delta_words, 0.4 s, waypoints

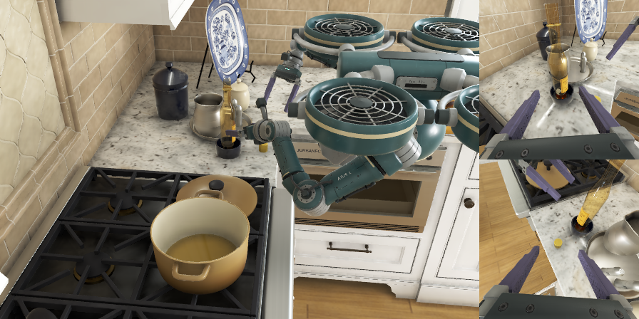R 126 771 1497, -38 77 -52, -81 0 58, 80. L 8 772 1333, -43 43 79, 88 0 48, 80. Camera 1834, 0 55 83, 100 0 0

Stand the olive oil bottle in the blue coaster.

R right 0 L right 9 up 15 near 14 tipnear 4 cw 1 tipright 2
